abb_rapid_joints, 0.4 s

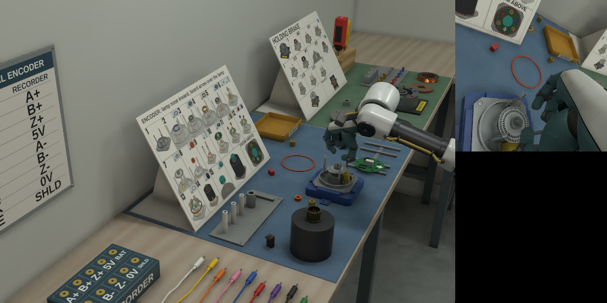R joints 12 29 94 7 -74 33, 491 -457 97, 0 -4 -100, 85 -52 2, 15, tips 17 26 107, 17 67 108, 7 44 74, -10 40 69, -21 39 59. Torso joints 453. Base. Camera 150 844 797, 40 -79 -46, -89 -46 0
MoveAbsJ [11.8,28.9,93.9,6.8,-74.0,32.9], vmax, fine, tool0;
g_MoveTo 14.6;
Set_thumb [17.4,25.9,106.6];
Set_index [17.2,67.3,107.8];
Set_middle [6.5,43.6,73.9];
Set_ring [-10.2,39.8,69.0];
Set_little [-21.1,39.2,59.0];
Set_torso [452.6];
Set_base [0.0,0.0,0.0];

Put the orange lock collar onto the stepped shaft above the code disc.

MoveAbsJ [12.0,29.2,94.5,7.3,-74.8,32.9], vmax, fine, tool0;
g_MoveTo 16.6;
Set_thumb [17.4,23.1,111.1];
Set_index [16.2,72.3,113.8];
Set_middle [6.5,43.8,73.4];
Set_ring [-10.0,40.4,66.6];
Set_little [-21.0,39.5,58.5];
